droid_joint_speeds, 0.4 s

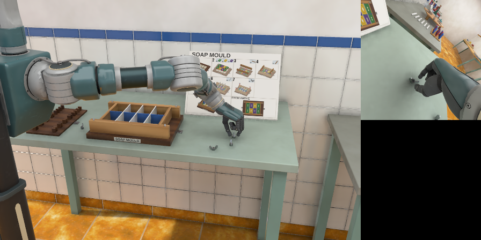R joints 95 56 -123 74 -124 69 -71, 597 -499 28, 3 -8 -100, 25 -96 8, 8, tips 15 31 125, 16 63 126, 6 44 74, -10 40 66, -22 39 60. Torso joints 704. Base. Camera -636 -881 669, 81 41 -42, 45 -89 -1

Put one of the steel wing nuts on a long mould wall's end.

[-0.03, -0.01, 0.00, -0.02, -0.01, -0.02, 0.02, 1.00, 0.000, 0.022, 0.002, 0.003, -0.023, 0.000, 0.000, 0.000, 0.000, 0.000, 0.000, 0.000, 0.000, 0.000, 0.000, 0.000, 0.000, 0.000, 0.000]
